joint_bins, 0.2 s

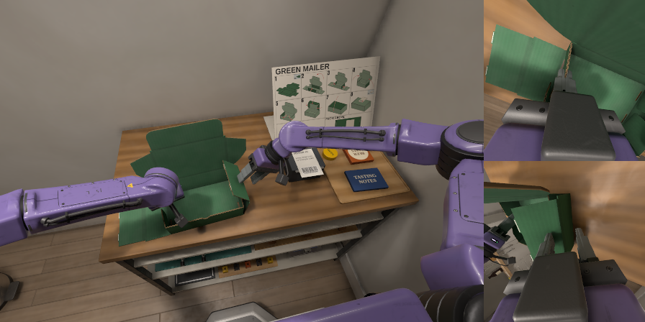R joints 94 49 62 98 -48 -47 36, 512 -119 873, 5 56 -82, 12 -82 -56, 44. L joints 86 37 69 108 -102 -84 122, 509 138 833, 37 12 -92, 28 -96 -2, 2. Torso joints 768. Base. Head -12 52. Camera 122 -16 1477, 60 -13 -79, -21 -98 0

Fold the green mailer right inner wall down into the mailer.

129 117 126 129 119 136 140 120 128 128 128 128 128 128 128 0 128 128 128 128 128 128
